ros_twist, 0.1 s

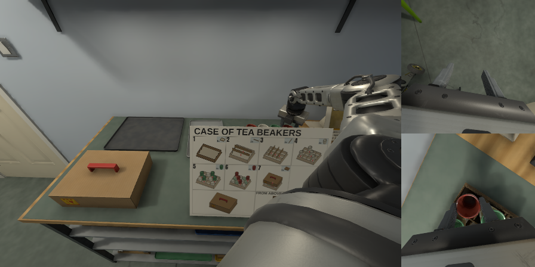R 263 -782 72, 1 -31 -95, -100 -4 0, 50. L 475 585 164, -15 38 -91, 93 38 0, 66. Base. Head -41 39. Camera 105 -56 524, 58 -50 -64, -65 -76 0

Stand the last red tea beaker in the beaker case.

right_twist: {linear: {x: 0.001, y: 0.000, z: -0.006}, angular: {x: 0.00, y: 0.00, z: 0.00}}
right_gripper: {position: 0.066}
left_twist: {linear: {x: 0.000, y: 0.000, z: 0.000}, angular: {x: 0.00, y: 0.00, z: 0.00}}
left_gripper: {position: 0.066}
cmd_vel: {linear: {x: 0.000, y: 0.000}, angular: {z: 0.00}}
head: {pan: 0.00, tilt: 0.00}
